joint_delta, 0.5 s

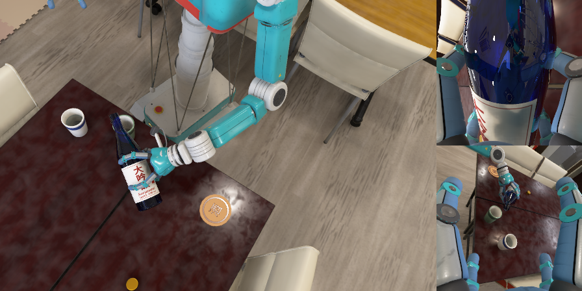R joints 42 44 -25 127 85 -60 87, 394 -53 1071, 16 90 -41, 97 -23 -12, 126, tips 0 -73 123, 72 0 123, 0 72 123, -72 0 123. L joints 8 24 2 92 -120 46 -152, 548 320 794, 77 -44 -46, -61 -73 -32, 96, tips 0 56 123, 53 0 124, 0 -53 123, -52 0 123. Torso joints 435. Camera 683 649 1737, -36 -22 -91, -72 69 12

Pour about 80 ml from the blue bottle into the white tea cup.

R499501501502500500500500 L474518510517529500486485t500466495i454500487m500546487r544500488
